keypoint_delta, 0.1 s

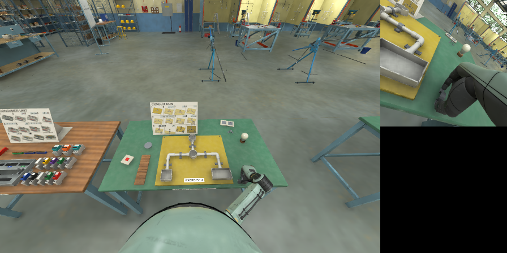R 367 881 372, -1 100 -1, 20 1 98, 22, tips 20 28 149, 20 85 150, 8 53 90, -14 48 79. Base. Head 0 45. Camera 891, 0 71 71, 100 0 0

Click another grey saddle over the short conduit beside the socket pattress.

R500500500502500509498500491t500507500i500495500m500500500r500500501 B500500500
